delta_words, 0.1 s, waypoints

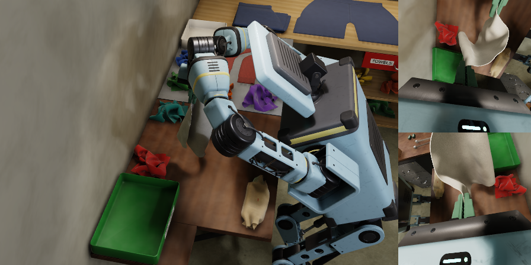R 70 1118 1425, -6 70 -71, -99 2 11, 2. L 4 1014 1304, -11 99 6, 97 11 -19, 2. Base. Camera 1387, 2 67 75, 100 -3 0

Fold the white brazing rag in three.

R left 12 up 11 away 7 tipaway 11 cw 1 tipright 1 close 2 L left 8 down 17 near 15 tipright 2 close 2 B500500500
